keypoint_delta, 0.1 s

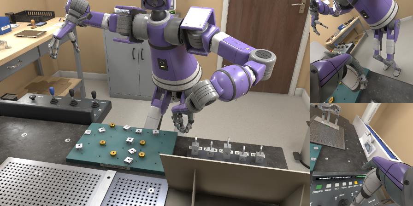R -409 422 1243, 0 100 0, -73 0 -68, 96, tips 15 -12 123, 21 106 124, 4 106 125, -13 107 122. L 103 615 912, 0 100 0, 63 0 -78, 19, tips 15 -31 124, 23 -65 125, 6 -65 125, -10 -42 56. Camera 695, -1 48 87, 100 1 0

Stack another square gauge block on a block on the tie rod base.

L514494492493500514506500486t501486496i499506498m500507497r500500500
